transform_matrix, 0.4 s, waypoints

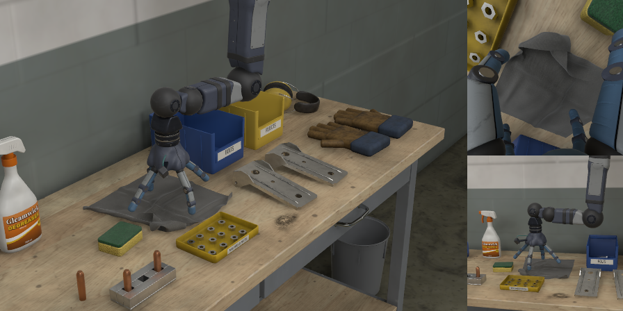R 39 282 952, 0 0 -100, 98 -20 0, 148, tips 0 -82 146, 114 0 129, 0 83 147, -115 0 129. Base. Camera -1066 1537 1848, 53 -73 -43, -81 -58 -1
matrix: 0.203 0.979 -0.002 0.039 0.979 -0.203 0.003 0.282 0.002 -0.002 -1.000 0.952; gripper: 0.148; thumb: 0.000 -0.082 0.146; index: 0.114 0.000 0.129; middle: 0.000 0.083 0.147; ring: -0.115 0.000 0.129
base: 0.000 0.000 0.000

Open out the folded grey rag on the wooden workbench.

matrix: -0.179 0.984 0.001 0.058 0.984 0.179 0.003 0.282 0.003 0.001 -1.000 0.963; gripper: 0.120; thumb: 0.000 -0.068 0.147; middle: 0.000 0.065 0.147; ring: -0.114 0.000 0.130
